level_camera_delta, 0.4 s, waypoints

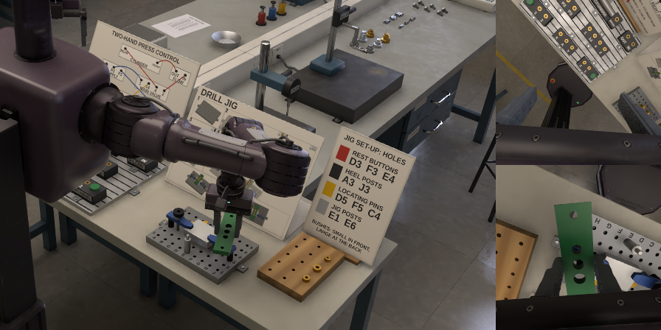R 45 1150 1384, 0 100 0, -99 0 15, 39. L -410 820 1695, 0 100 0, 99 0 14, 110. Base. Camera 1274, 5 57 82, 100 -8 0

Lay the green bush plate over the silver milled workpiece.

R446507570500553501489 L499500501 B500500500
